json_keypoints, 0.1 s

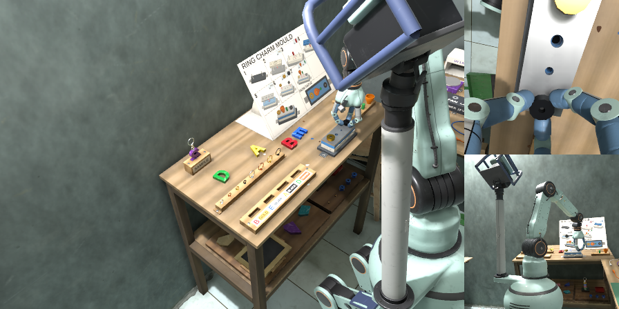R 360 -189 62, 0 0 -100, 99 -15 0, 19, tips 0 -17 146, 15 8 146, -15 10 146. Base. Camera -285 719 923, 62 -40 -68, -61 -79 -9
{"arm": {"points": [360.1, -188.6, 182.1, 340.3, -185.8, 62.2, 378.9, -191.7, 62.0], "thumb": [0.0, -17.1, 145.9], "index": [15.1, 8.4, 146.2], "middle": [-15.2, 10.0, 145.8]}, "base": [0.0, 0.0, 0.000]}

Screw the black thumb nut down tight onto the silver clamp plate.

{"arm": {"points": [359.1, -189.2, 182.1, 349.2, -182.1, 62.1, 368.7, -196.8, 62.1], "thumb": [0.0, -8.0, 142.0], "index": [2.3, 1.9, 139.7], "middle": [-3.7, 0.9, 139.4]}}
